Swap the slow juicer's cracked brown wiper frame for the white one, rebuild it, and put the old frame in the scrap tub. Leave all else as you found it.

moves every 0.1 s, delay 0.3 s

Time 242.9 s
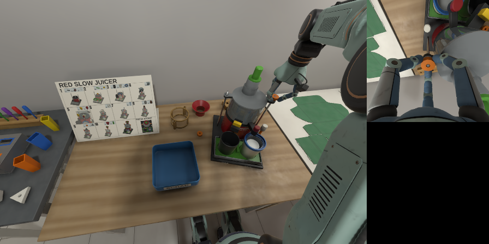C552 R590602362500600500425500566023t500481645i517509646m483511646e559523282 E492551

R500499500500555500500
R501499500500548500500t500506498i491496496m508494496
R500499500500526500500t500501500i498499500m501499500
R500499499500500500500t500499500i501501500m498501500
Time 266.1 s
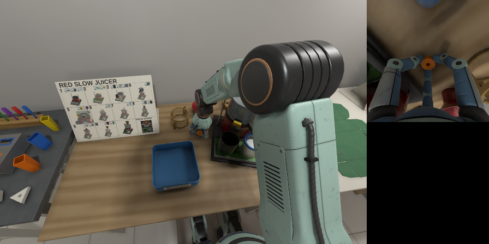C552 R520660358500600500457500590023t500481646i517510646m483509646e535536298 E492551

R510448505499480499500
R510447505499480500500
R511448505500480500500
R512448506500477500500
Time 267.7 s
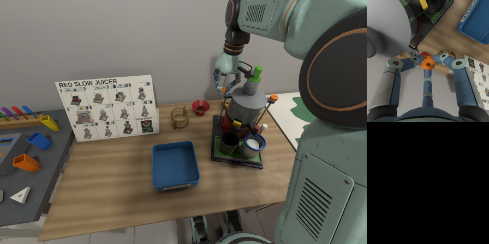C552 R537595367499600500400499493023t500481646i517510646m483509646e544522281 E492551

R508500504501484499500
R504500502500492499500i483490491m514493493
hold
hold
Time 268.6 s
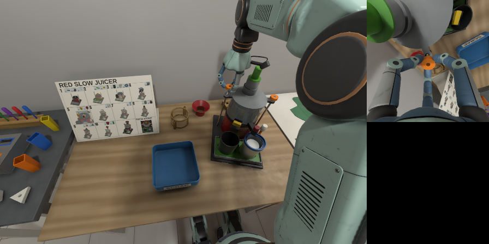C552 R544595371500600500416500446023t500481646i517510646m483509646e546524284 E492551

R499505501
R500505501
R500505500
R500505500
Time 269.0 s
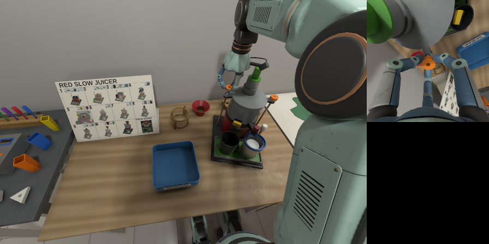C552 R544596371500600500416500446023t500481646i517510646m483509646e546524284 E492551

R500505500
R500505500
R500504500
R500504500
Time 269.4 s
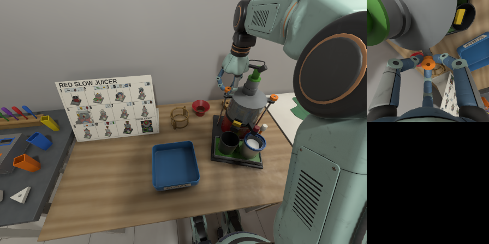C552 R544599371500600500416500446023t500481646i518510646m483509646e546525285 E492551

R500504500
hold
hold
R500501500500523501500
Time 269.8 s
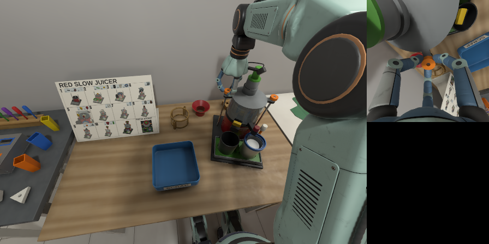C552 R544601371500600500416500446023t500481646i518510646m483509646e546525285 E492551

R500501500500546501500
R500502500500554500500
R500502500500555500500
R500501500500555500500i483492491m514493493
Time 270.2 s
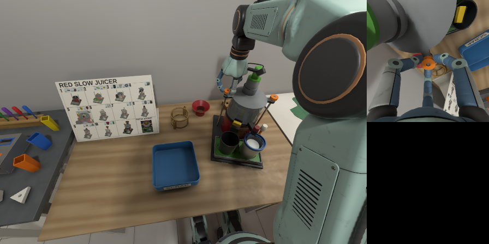C552 R544601371500600500409500458023t500481646i518510646m483510646e546525285 E492551

R500501501500557500500
R499502501500556501500
R499501501500556501500
R500501501500556500500
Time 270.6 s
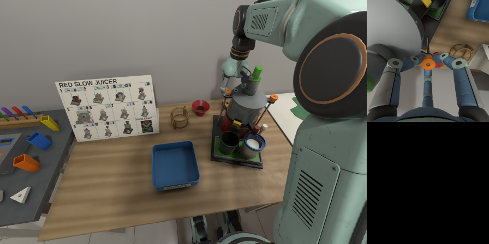C552 R544601371500600500407500537023t500481646i518510646m483510646e546524285 E492551

R499501501500556500500
R499501501500557500500
R499501501500556500500
R499501501500556500500
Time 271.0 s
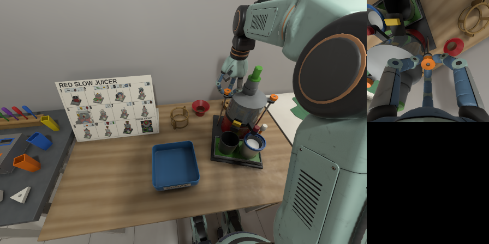C552 R544601371500600500465500593023t500481646i518509646m483509646e546525285 E492551

R500501502501556501500
R500501502501557501500
R500501502500556500500
R500501502500556500500
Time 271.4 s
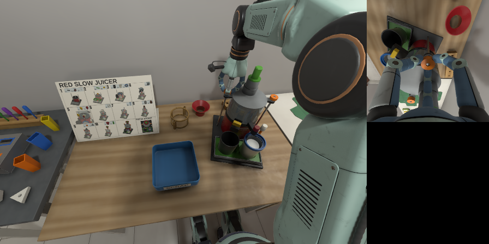C552 R544601371501600500545500589023t500481646i517509646m483509646e546525285 E492551

R500501502500556500500
R500501502500555500500
R500501502500556500500
R500501501500556500500
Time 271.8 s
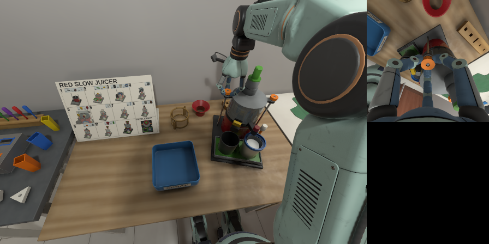C552 R544601371500600500597500525023t500481646i517510646m483509646e546525285 E492551

R501501501500556500500
R501501501500556500500
R501501501500552500500t501509496i488494494m512495495
R501501501500533500500t500503499i496498499m504498499
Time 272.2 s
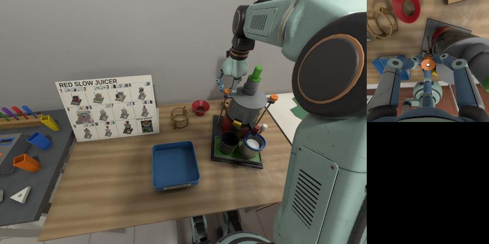C552 R544601371500600499584500445023t500481646i517510646m482509646e546525286 E492551

R501501500500509500500t500499500i501500500m499500500
R501501500500480500500t500496500i502501500m497501500
R501502499500456500500t500495500i504502500m496502500
R500501499500446500500t500493500i506503500m496504500
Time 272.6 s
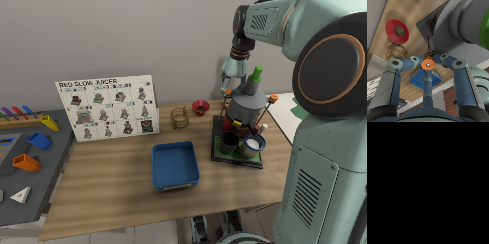C552 R544601371500600500530500405024t500481646i517511646m482510646e546525285 E492551

R500500499501444500500
R500500500501445500500
R500500500500444500500
R500500500500445499500
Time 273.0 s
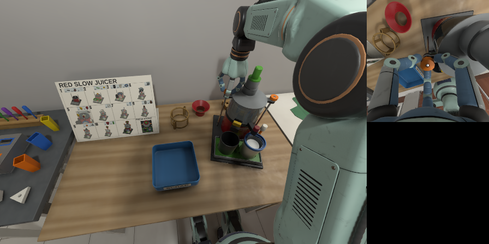C552 R544602371500600499573500432033t500476646i521512646m478512646e546525285 E492551

R500500500500444500500
R500499500500445500500
R500500500500445500500
R500500500500444500500
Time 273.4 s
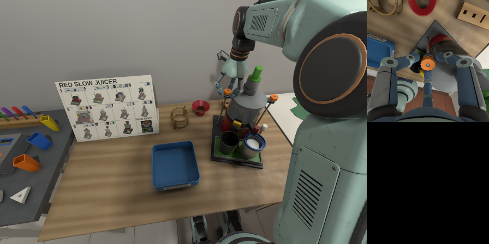C552 R544602370500600500600500509039t500472646i524514646m476514646e546524285 E492551

R500500500500444500500
R500500500500445500500
R500500500500445500500
R500500500500445500500
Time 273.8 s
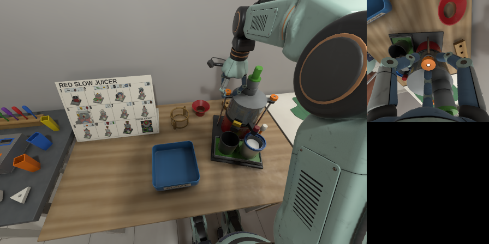C552 R544602370500600500560500580039t500472646i524514646m476514646e546524285 E492551

R500500500500445500500
R500500500500445500500
R500500500500445500500
R500500500500445500500
